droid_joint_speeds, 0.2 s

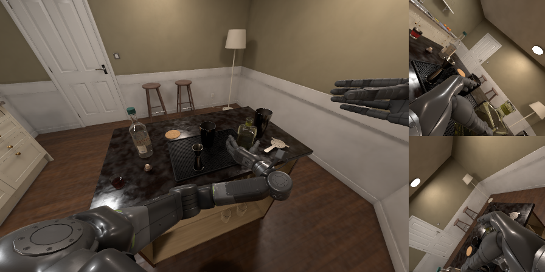R joints 68 45 -21 125 -107 69 -67, 421 -98 452, 13 98 -14, 98 -15 -13, 96, tips 15 -12 123, 21 106 124, 4 106 125, -13 107 122, -28 104 102. L joints 46 -2 -61 83 124 115 -20, 556 78 171, 97 23 -5, 22 -97 -3, 96, tips 15 12 123, 21 -106 124, 4 -106 125, -13 -107 122, -28 -104 102. Torso joints 382. Camera 71 35 538, 72 34 -60, 43 -90 0

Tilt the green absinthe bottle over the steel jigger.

[0.00, 0.00, 0.00, 0.00, 0.00, 0.00, 0.00, 0.00, 0.000, 0.000, 0.000, 0.000, 0.000, 0.000, 0.000, 0.000, 0.000, 0.000, 0.000, 0.000, 0.000, 0.000, 0.000, -0.04, 0.00, -0.01, -0.18, 0.28, -0.10, 0.20, 0.00, 0.000, 0.000, 0.000, 0.000, 0.000, 0.000, 0.000, 0.000, 0.000, 0.000, 0.000, 0.000, 0.000, 0.000, 0.000, 0.001]
